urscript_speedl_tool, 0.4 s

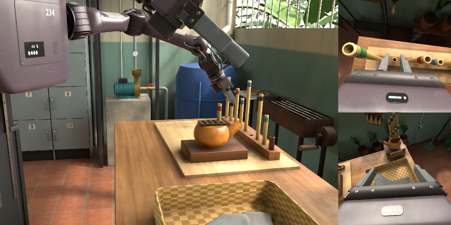R 86 30 445, 76 65 -6, -8 -1 -100, 110. L 281 299 1346, 56 82 12, 21 0 -98, 30. Base. Camera 431, 0 26 97, 100 -1 0

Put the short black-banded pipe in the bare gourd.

speedl(in_tool([0.000, 0.000, 0.000, 0.00, 0.00, 0.00]), a=5) # right
rq_move(0) # right
speedl(in_tool([-0.003, 0.001, 0.001, 0.00, 0.00, 0.00]), a=5) # left
rq_move(255) # left
set_base([0.000, 0.000, 0.000])
